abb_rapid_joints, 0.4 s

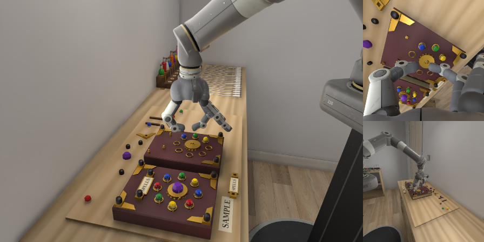R joints -28 60 -67 114 48 70 88, 510 -194 103, -1 0 -100, -100 2 1, 22, tips 0 -23 158, 30 124 158, 0 21 161, -30 121 160. Torso joints 798. Base. Camera 707 467 502, -22 -85 -47, -97 24 3
MoveAbsJ [-27.7,59.5,-67.3,113.8,47.7,70.2,88.2], vmax, fine, tool0;
g_MoveTo 21.6;
Set_thumb [0.0,-23.5,157.9];
Set_index [30.3,123.8,157.8];
Set_middle [0.0,21.4,160.5];
Set_ring [-30.3,121.3,160.1];
Set_torso [797.6];
Set_base [0.0,0.0,0.0];

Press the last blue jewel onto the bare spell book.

MoveAbsJ [-13.5,67.0,-66.5,97.5,46.5,77.3,96.5], vmax, fine, tool0;
g_MoveTo 21.9;
Set_thumb [0.0,-23.1,158.4];
Set_index [30.3,124.1,157.7];
Set_middle [0.0,22.0,160.4];
Set_ring [-30.3,125.1,156.3];
